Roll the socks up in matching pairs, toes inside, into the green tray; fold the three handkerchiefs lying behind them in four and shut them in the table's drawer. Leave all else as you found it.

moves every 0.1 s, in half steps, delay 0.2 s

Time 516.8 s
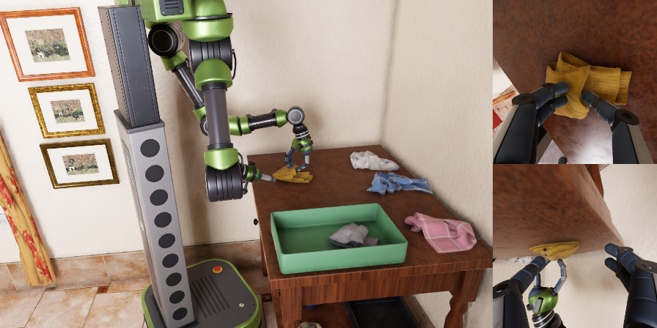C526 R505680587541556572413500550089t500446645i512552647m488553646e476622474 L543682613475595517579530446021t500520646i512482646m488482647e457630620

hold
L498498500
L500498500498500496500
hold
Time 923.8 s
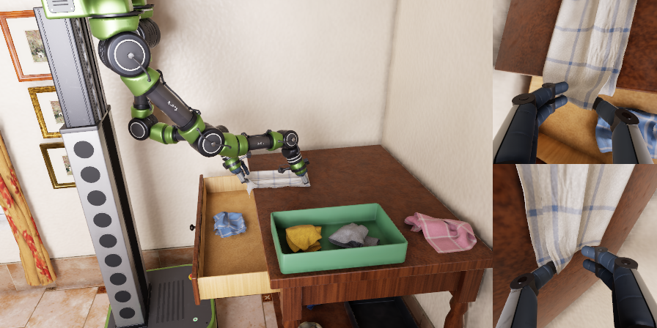C526 R552688602532573561479443579021t500480646i512518647m488519647e458615539 L488688605539581543515540410020t500520646i512482647m488482647e382631625

R517500482 L478500485
R519498483 L476498484
R523494481 L472496486
R527492482 L468492485
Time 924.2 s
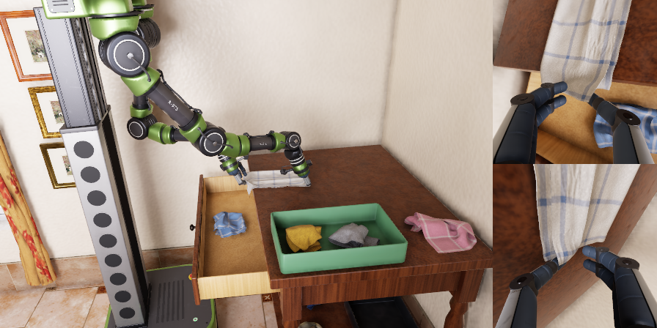C526 R554688599532573561480443579023t500479646i512520647m488520647e460614538 L485689603539581543515540410024t500521646i512480647m488480647e380631627

R529490480 L466490485
R529488482 L466486485
R529482482t500497500i500503500m500503500 L466486485t500503500i500497500m500497500
R527478484 L470482487
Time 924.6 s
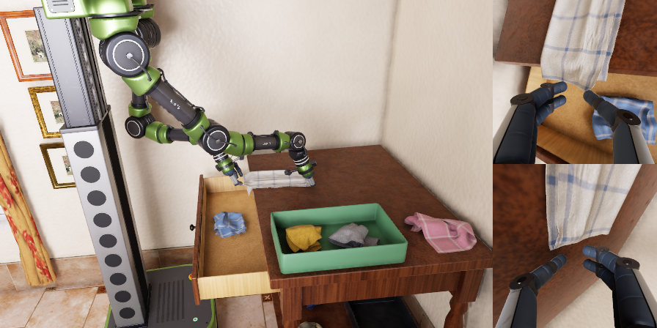C526 R559687596532573561480443579024t500479646i512520647m488520647e463612538 L481687601540581543515540410024t500521646i512480647m488480647e378630629

R524470485t500497500 L473478488
R520460487 L475474488
R518448487 L477468491
R516436488 L479462489
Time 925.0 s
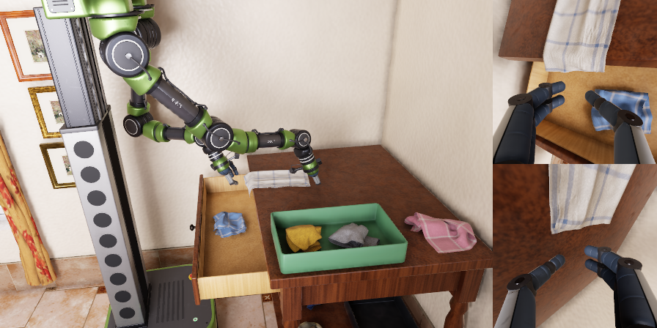C526 R563684594532573561480443579029t500476646i512523647m488522647e466610538 L476685599540581542515540410030t500524646i512477647m488477647e375629631

R514428488 L481456491
R512424490 L483454491
R509426491 L485456494
R507434495 L489462494
